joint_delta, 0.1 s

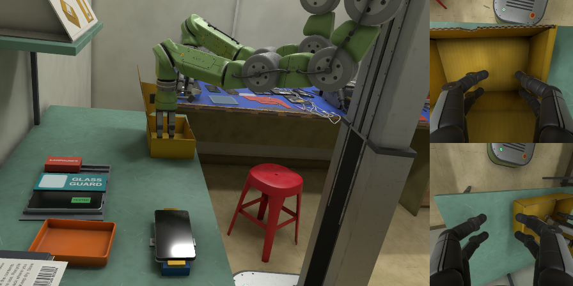R joints 27 -8 63 54 82 -150 -56, 486 -319 963, 6 32 -94, -15 94 31, 49, tips 19 -33 146, 18 32 146, -18 32 146, -18 -33 147. L joints -31 17 46 31 42 -117 -11, 522 -75 894, -5 -2 -100, -15 99 -1, 45, tips 19 30 147, 18 -30 146, -18 -41 148, -18 42 148. Torso joints 782. Base. Camera 451 1033 1336, -8 -92 -38, -99 3 13

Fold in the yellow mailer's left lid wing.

R474482499527477518508501t500500500i500499500m500500500r500500500 L523332650608537445509500t500500500i500500500m500510498r500488498 B500500500
